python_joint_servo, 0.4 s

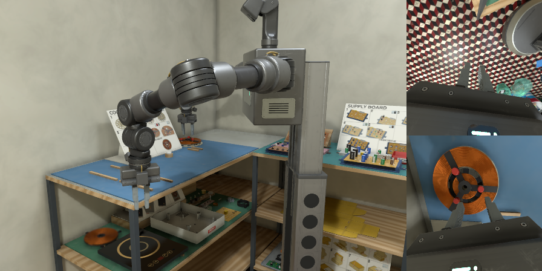R joints 93 73 -116 76 -71 -1 24, 413 -676 924, -4 -13 -99, -94 35 -1, 48. L joints 89 51 -110 97 -69 -3 -115, 499 400 913, 0 0 -100, -94 -35 0, 20. Torso joints 813. Base. Camera 305 1314 1312, 1 -98 -20, -100 -1 -1
right.servo_j([1.616, 1.273, -2.018, 1.320, -1.233, -0.016, 0.425])
right.gripper.move(0.048)
left.servo_j([1.550, 0.895, -1.917, 1.685, -1.210, -0.053, -2.005])
left.gripper.move(0.020)
torso.move(0.813)
base.move(0.000, 0.000, 0.000)

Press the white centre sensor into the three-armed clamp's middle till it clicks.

right.servo_j([1.619, 1.246, -1.952, 1.647, -1.259, -0.021, 1.008])
left.servo_j([1.550, 0.894, -1.917, 1.681, -1.210, -0.051, -2.008])
